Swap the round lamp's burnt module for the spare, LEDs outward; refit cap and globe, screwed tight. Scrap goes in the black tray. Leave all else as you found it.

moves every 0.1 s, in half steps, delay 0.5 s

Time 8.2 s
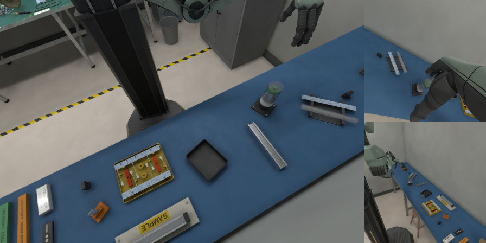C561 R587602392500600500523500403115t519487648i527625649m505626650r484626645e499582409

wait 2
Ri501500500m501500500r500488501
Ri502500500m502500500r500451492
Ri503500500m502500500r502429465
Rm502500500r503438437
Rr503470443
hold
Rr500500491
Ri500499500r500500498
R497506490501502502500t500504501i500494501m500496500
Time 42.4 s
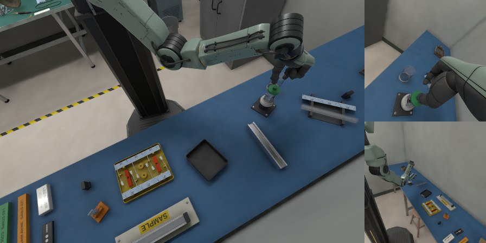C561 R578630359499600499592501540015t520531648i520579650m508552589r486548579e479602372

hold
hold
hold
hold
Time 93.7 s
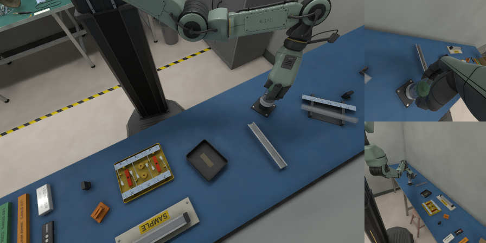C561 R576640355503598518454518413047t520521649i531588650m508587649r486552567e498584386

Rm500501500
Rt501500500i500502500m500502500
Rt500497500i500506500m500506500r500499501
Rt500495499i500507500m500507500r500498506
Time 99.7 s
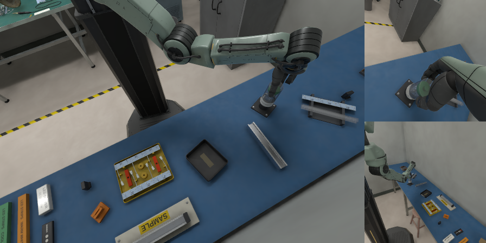C561 R576640356494598483562517576048t520521649i531588650m508589650r486550571e487593369

R501500494498574501500
R499500496498574501500
R499500496498576501500
R499502496498576501500
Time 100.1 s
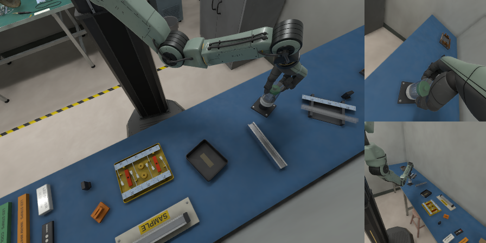C561 R577640356486598489594517528048t520521649i531588650m508589650r486551568e480601374

R498500494501576502500
R496500495501576502500
R496502495498576501500
R496500495498578501500
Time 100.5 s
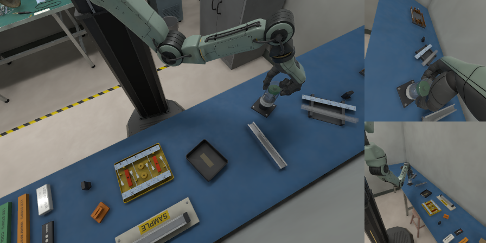C561 R577640356482598499594517472048t520521649i531588650m508589650r486551567e478605380

R495500497500578503500
R495502497501578502500
R495502497501578502500
R493500498501576502500
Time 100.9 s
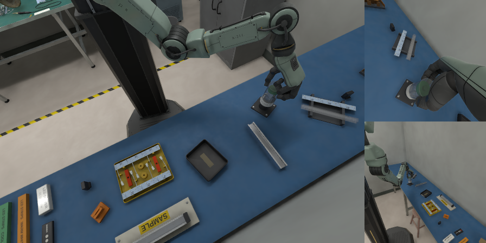C561 R577641355484598510563517424048t521521649i531588650m508589650r486551567e481603384

R494500499501574502500
R494500499501572502500
R494500499501568502500
R494500499501566502500
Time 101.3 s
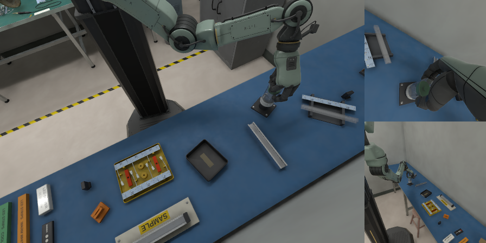C561 R576641355493598517508517402048t521521649i531588650m508588650r486551567e489596387

R496500501500558500500t499510499i500496499m500496499
R496500501502548499500t500501500i500501500m500501500
R496500501503530500500t501500500
R497500503503512500500t501500500i500501500m500501500
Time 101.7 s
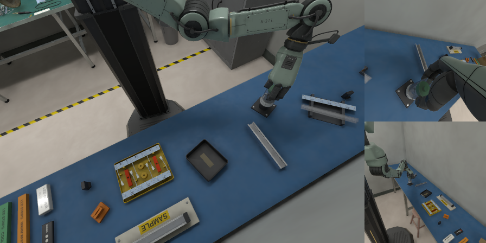C561 R576641355502598518454517413048t521521649i531588650m508588650r486551567e498583386

Rt500501500i500502500m500501500
R500500500t500500499m500502500
R502500499500500500500t499497500i500505500m500505500r500500501
Rt499495500i500508500m500506500r500498506
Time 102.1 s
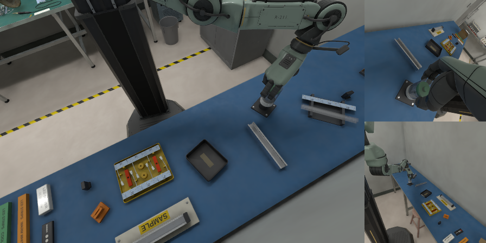C561 R576641355509598516423517438050t520519649i531588650m508589650r486551567e506568383

Rt498495500i500506500m500505500r500499506
R498500501t499499500r500499506
Rt499502500r500499506
Rr500499506
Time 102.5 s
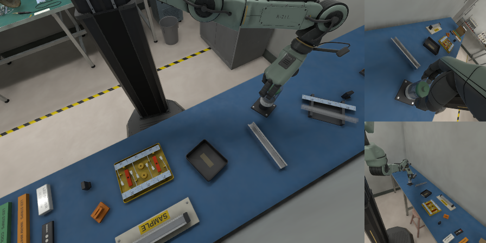C561 R575641355509598516422517440054t521517649i531590650m508590650r486551567e507566382

R502500499500488500500
R502500499500470500500
R503500500500452500500
R503500500500440500500
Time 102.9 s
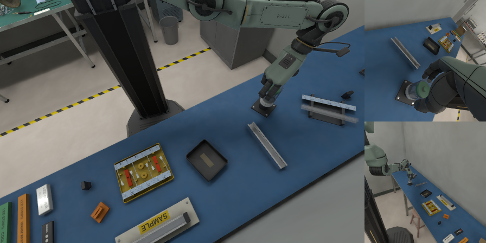C561 R575641355509598516421517440064t520513649i531596650m508596650r486550574e508565382

R503500500500434500500
R503500500499432498500
R503500500499430498500
R503502500500426500500
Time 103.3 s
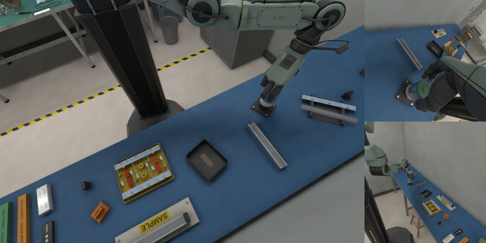C561 R576641355507598517432517429062t519516649i531596650m508596650r486549579e506570383

R503502500500424500500
R501500502502422499500
R501500502502422499500
R501500502500424500500
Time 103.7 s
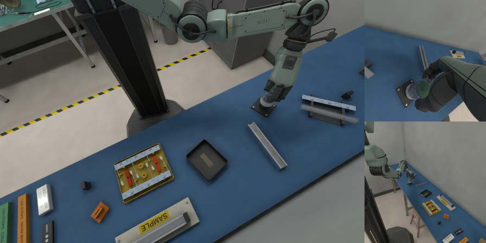C561 R576641355498598518476517405062t519516649i531596650m508596650r486549579e497585386

R503500503500424500500
R503500503502424499500
R500502503502424499500
R498500504500424500500
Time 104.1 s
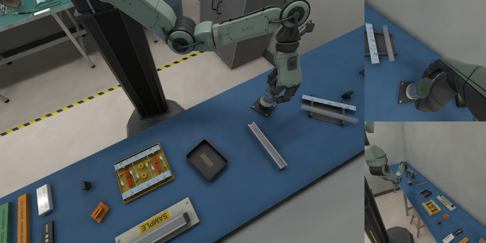C561 R576641355488598514533518407062t519516649i531596650m508596650r486549579e487597386

R498500504500424500500
R500500503502426499500
R500502503503432500500t500503500i499497500m500497500
R500500503503446500500t500505500i499495500m500495500
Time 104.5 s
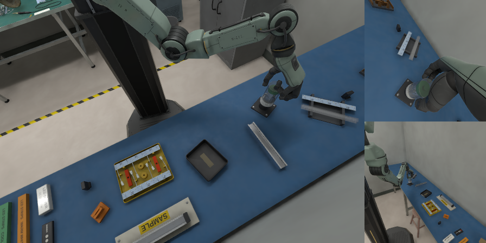C561 R577641355482598505579518441062t519516649i531596650m508596650r486549579e480603384

R498498501502462499500i500495500
R499500498500482500500t500505500i500494500m500495500
R500500500t500504500i500494500m500495500
Rt500499500i500499500m500495500
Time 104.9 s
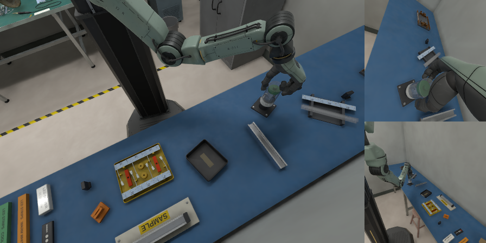C561 R576641356482598494598517494061t519516649i531596650m508596650r486549579e478605380

Rt500502499i500498499m500499499
R498500501500508500500t501510498i500495499m500497499r500500498
R499500498500526500500t501518497i499492498m500495498r500500496
R499500498500544500500t502519497i499491498m499492498
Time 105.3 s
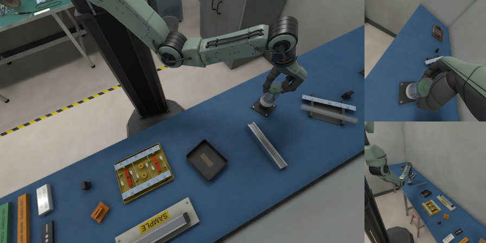C561 R577641356484598490597517517051t520520649i531591650m508590650r486549579e478603376

R500500497500560500500i499490498r500500497
R500500497500572500500m500491498r500500497
R500500497500576500500r500500497
R499500496498576501500i499490499r500501497
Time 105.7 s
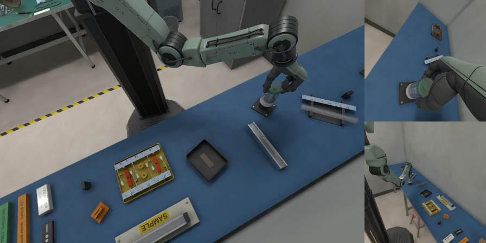C561 R577641356484598491598517512049t519521648i531589650m508589649r486549578e478603377

R499500496498574501500r500501497
R497500497498576501500
R497500497500578500500t501518497r500501497
R497500497500578500500
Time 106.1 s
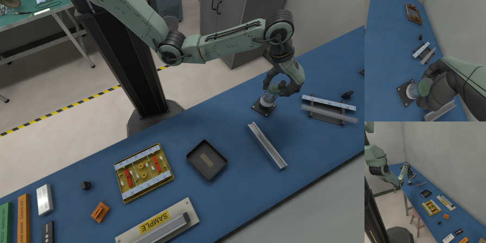C561 R576641356482598500592517465048t519522648i531589650m508589649r486549574e478605381

R497500497500580503500
R497500497500576503500m499493498r500501498
R496500498500566500500
R496500498500556500500
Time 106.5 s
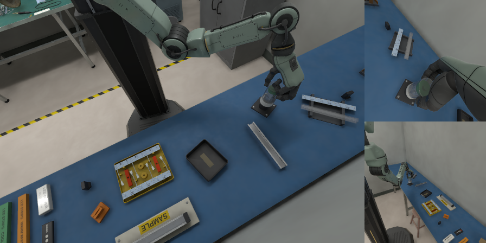C561 R576641355485598510557517420048t520522649i531589650m509588649r486550570e481603385

R496500498501548502500
R496500498501542502500
R496500498500540500500
R496500498500540500500
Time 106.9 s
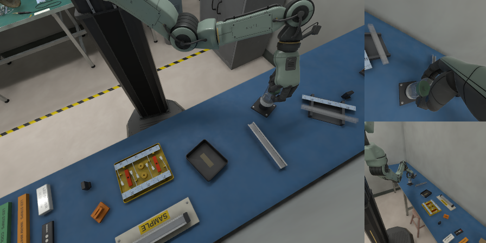C561 R576641355493598517504517402048t520522649i531589650m508588649r486551568e490595387

R496500498501540502500
R494500499501538502500
R494500499503534500500t505519497
R494500499503526500500
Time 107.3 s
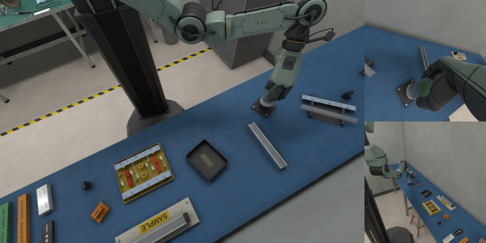C561 R576641355499598518468517407047t518522649i531588650m508588649r486552567e496587386

R496498501501514502500t510519497
R496498501t512519497i497492498
hold
R499500498502502499500t512519497
